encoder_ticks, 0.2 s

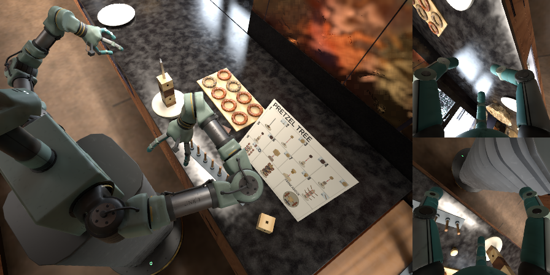R joints 86 37 -72 118 -100 118 134, 332 -97 1121, -39 20 -90, 1 98 21, 142, tips 0 -82 147, 71 41 147, -71 41 147. L joints 39 74 -11 104 -130 101 152, 506 488 1152, 58 -16 -80, -77 21 -60, 75, tips 0 28 146, 47 -27 147, -47 -27 146. Torso joints 445. Base. Camera 130 -457 1888, 37 33 -87, 68 -74 1
3026,2468,1232,3388,906,3390,3574,142,0,-82,147,71,41,147,-71,41,147,2492,2894,1921,3228,572,3198,3776,75,0,28,146,47,-27,147,-47,-27,146,445,0,0,2048

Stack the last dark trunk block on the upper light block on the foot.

3025,2469,1232,3388,906,3390,3574,142,0,-82,147,71,41,147,-71,41,147,2493,2894,1920,3229,571,3199,3777,75,0,28,146,47,-27,146,-48,-26,146,445,0,1,2048
